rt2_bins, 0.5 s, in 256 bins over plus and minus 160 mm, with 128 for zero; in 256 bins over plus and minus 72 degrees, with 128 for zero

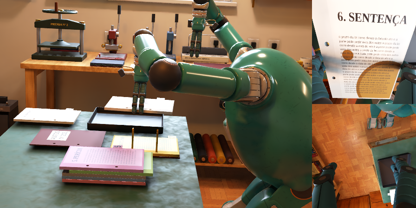R 309 -226 280, 0 0 -100, 0 100 0, 126, tips 0 -75 146, 12 74 147, -12 74 147. L 439 209 131, 0 0 -100, 14 -99 0, 126, tips 0 88 137, 12 -91 135, -12 -91 135. Base. Camera 69 1699 538, 20 -95 -25, -97 -22 5

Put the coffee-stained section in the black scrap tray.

0 128 128 128 128 128 128 0 128 128 128 128 128 128 128 128 128 172 48 128 128 128 127 0 128 128 128 128 129 129 128 130 128 128 128 128
